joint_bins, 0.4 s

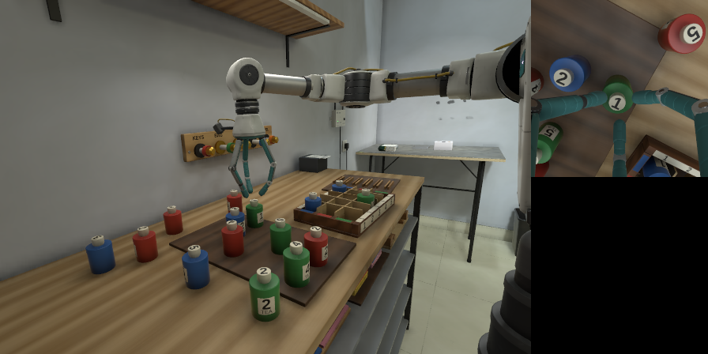R joints 95 4 -84 65 -93 96 -29, 583 124 104, 0 0 -100, 0 -100 0, 33, tips 0 -23 199, 20 12 199, -20 12 200. Torso joints 277. Base. Camera 104 604 303, 65 -72 -23, -75 -66 -5

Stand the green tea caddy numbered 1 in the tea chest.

122 128 125 130 125 123 129 32 128 132 128 124 125 128 133 125 128 128 128 128 128
